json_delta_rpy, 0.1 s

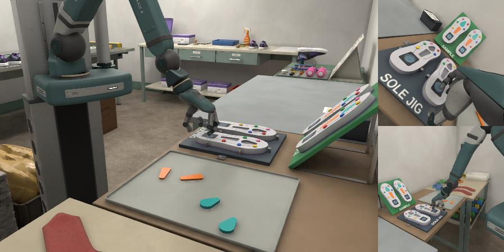R 478 242 42, -3 -1 -100, 88 47 -4, 35, tips 15 7 119, 17 72 119, 6 43 74. Camera 1171 -352 388, -74 58 -34, 62 79 0

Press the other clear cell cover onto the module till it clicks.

{"arm": {"position": {"x": 8.9, "y": -14.0, "z": 9.6}, "rotation": {"roll": 0.0, "pitch": 0.2, "yaw": -1.8}, "grip": 0.52, "middle": {"middle_x": 0.0, "middle_y": 0.0, "middle_z": 1.2}}}
